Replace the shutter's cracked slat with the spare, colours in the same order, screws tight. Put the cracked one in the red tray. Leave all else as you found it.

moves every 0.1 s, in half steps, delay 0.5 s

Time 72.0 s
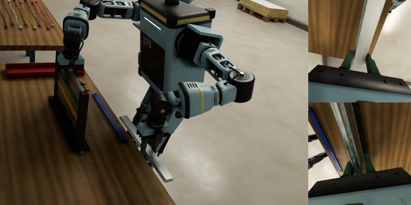C529 R432681583500600500413500451026e434609658 L530688487500600500587500549038e601612509

hold
R500476500500500500500
R500450500
R500420500
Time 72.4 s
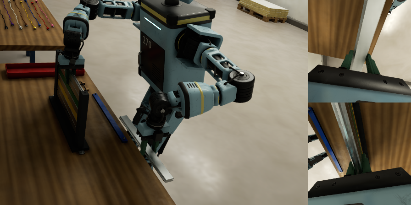C529 R433681583500600500413500451014e434609658 L530688487500600500587500549038e601612509

R502402501
R506402502
R512420508
R534448520
R556472530
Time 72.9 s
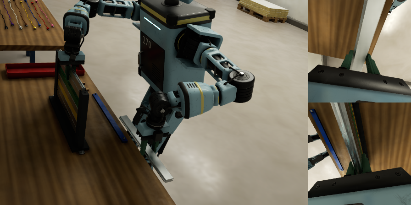C529 R432676583499600500413499451014e433606659 L530688487500600500587500549038e601612509

R576488542
R588496548e493478531
R592510549e495484524
R590524548e496494515
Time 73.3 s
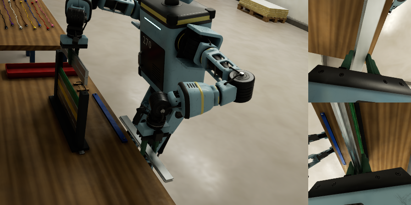C529 R435655585499600500413499451014e434596661 L530688487500600500587500549038e601612509

R577548542
R563570534500500500500
R547590526
R533600517
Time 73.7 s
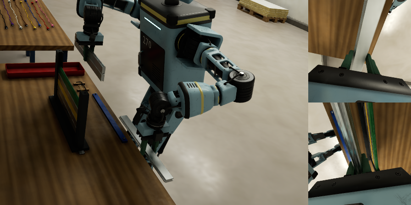C529 R449653593499600500413499451014e432591668 L530688487500600500587500549038e601612509

R520604510
R511604505
R505606504
R502606501499500502500e509560482
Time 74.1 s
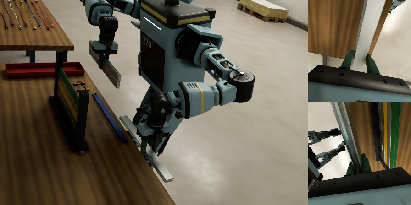C529 R467663603499600500413499451014e431593669 L530688487500600500587500549038e601612509

R500604500e512558480
R500604500e514564485
R499606502e516568488
R498600499e520564489
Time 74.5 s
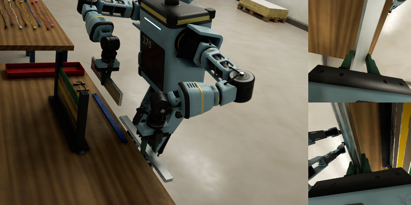C529 R472689605500600500413500451014e430607665 L530688487500600500587500549038e601612509

R500588500e519558491
R500568500e517544492
R499548502500502500500
R500526500
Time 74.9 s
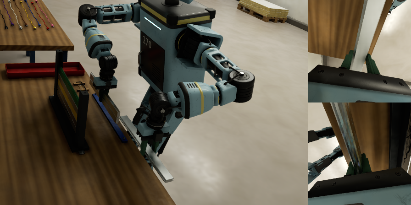C529 R472713605500600500413500451014e433621662 L530688487500600500587500549038e601612509

R500518500
R500518500
hold
hold
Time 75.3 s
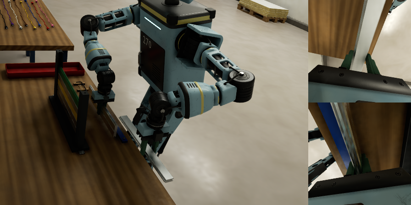C529 R472732606500600500413500451014e437634660 L530688487500600500587500549038e601612509

hold
hold
R499504502500500500512
R499500502
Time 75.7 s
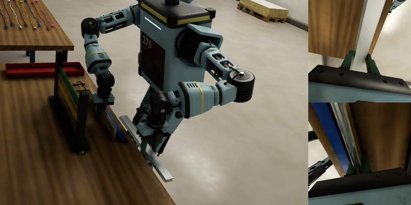C529 R472736605500600500413500451014e439637659 L530688487500600500587500549038e601612509

hold
R498494499
R500478500
R500458500
R500430500
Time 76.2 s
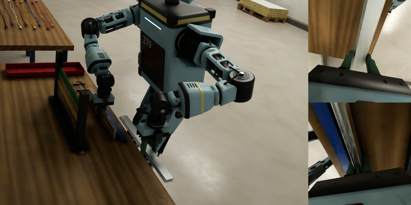C529 R472736605500600500413500451016e438637659 L530688487500600500587500549038e601612509

R501408498
R500398500e481430507
R498398499
R495400496
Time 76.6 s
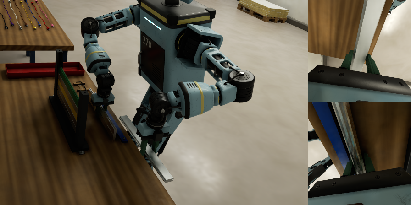C529 R472734606500600500413500451026e438636660 L530688487500600500587500549038e601612509

R491402495
R486400492
R478402488
R464408482
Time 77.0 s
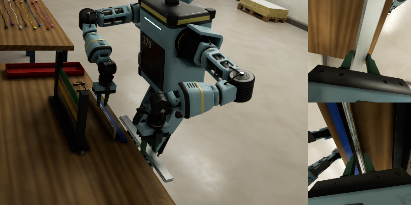C529 R472715606500600500413500452026e434624662 L530688487500600500587500549038e601612509

R451418474e499450510
R437438466501498498500
R424458458
R415480454
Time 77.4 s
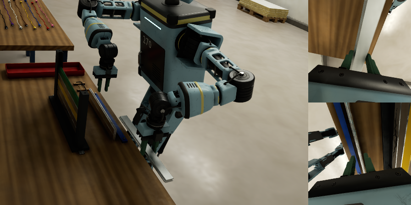C529 R470696605500600500412499452026e431610665 L530688487500600500587500549038e601612509

R413494453
R419502457
R426510461
R445528472
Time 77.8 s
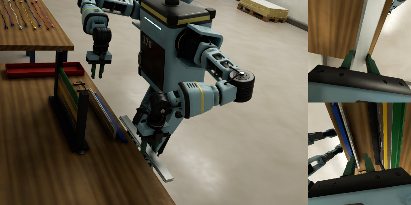C529 R461676600499600500413499452026e431600667 L530688487500600500587500549038e601612509

R469548483
R486572492
R497586497
R500578500
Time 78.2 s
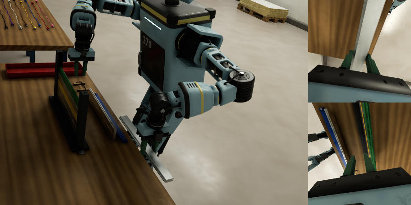C529 R441672588500600500413500451026e432602663 L530688487500600500587500549038e601612509

R500558500
R500540500
R499528502500502500500
R500516500
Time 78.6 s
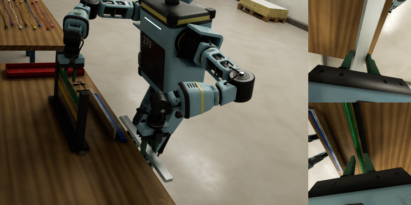C529 R432680584500600500413500451026e434610658 L530688487500600500587500549038e601612509

hold
hold
R500498500500500500474
hold
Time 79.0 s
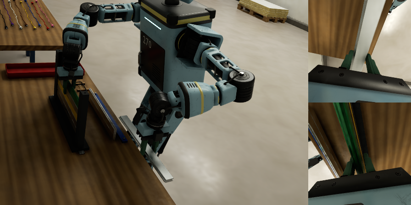C529 R432696583499600500413500451026e435618657 L530688487500600500587500549038e601612509

hold
hold
hold
hold
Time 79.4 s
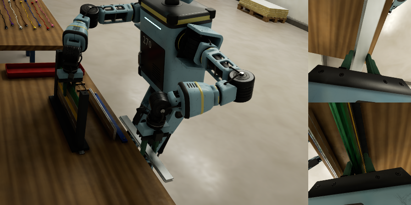C529 R432698583500600500413500451026e436619656 L530688487500600500587500549038e601612509

R499480502
R501456502
R502424501e492450508
R502404501
R502392499
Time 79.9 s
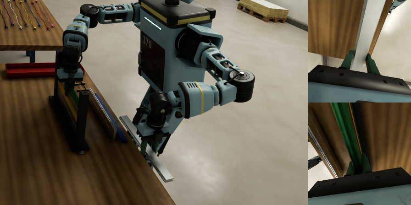C529 R433698583499600500413500451014e436619656 L530688487500600500587500549038e601612509

R502392501
R502394501
R503402503
R514424508
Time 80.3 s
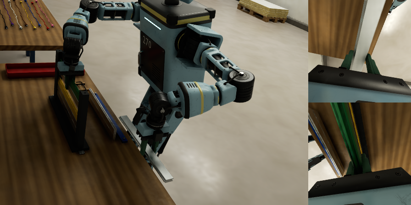C529 R432686584499600500413499452014e434613658 L530688487500600500587500549038e601612509

R531448515500498500500
R555472528
R574490541e491476533
R579508545e492484529
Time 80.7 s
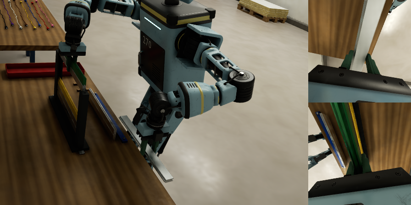C529 R433663584499600500413499451014e434600660 L530688487500600500587500549038e601612509

R574524541e495496519
R561552534
R549578526
R534594518500502500500
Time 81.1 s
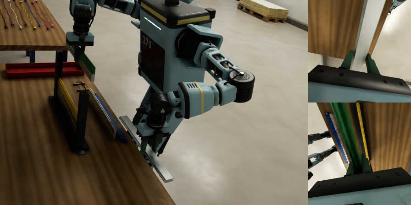C529 R442653589499600500413499451014e433593664 L530688487500600500587500549038e601612509

R522600510
R514604508
R507604504
R501604502
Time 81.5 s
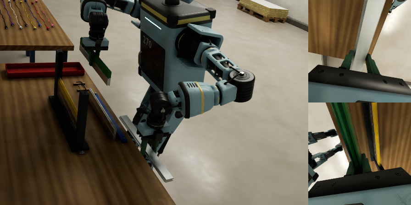C529 R457662597500600500413500451014e432592668 L530688487500600500587500549038e601612509

R499606502e507558481
R500604500
R500604500
R500602500499500502500
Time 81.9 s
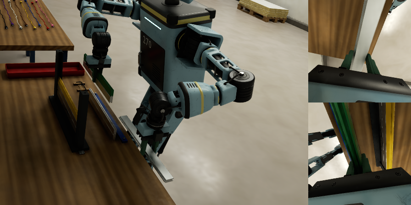C529 R462682600500600500413500452014e431604666 L530688487500600500587500549038e601612509

R499600502
R500584500
R500566500500500500500
R499544502
